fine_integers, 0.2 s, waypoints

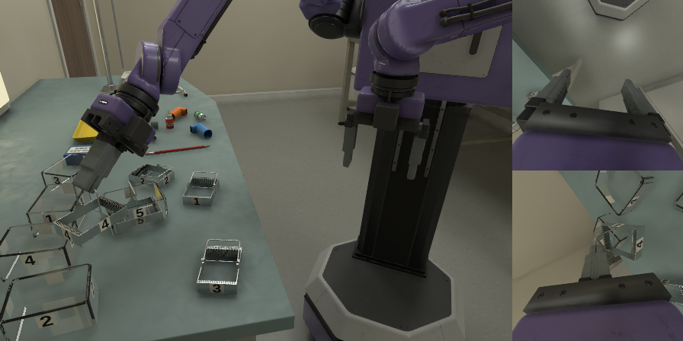R 690 -436 163, 77 -11 -63, -62 9 -78, 1. L 420 -60 146, 0 0 -100, 0 100 0, 94. Camera 1010 -24 431, -80 -36 -47, -41 91 0
68958,-43582,16280,-15880,18218,-8682,58,41999,-6001,14601,-2,31415,11,9400

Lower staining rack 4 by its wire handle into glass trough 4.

69979,-46473,16666,-13964,20465,-9586,0,41980,-6025,14609,-2,31415,4,9400
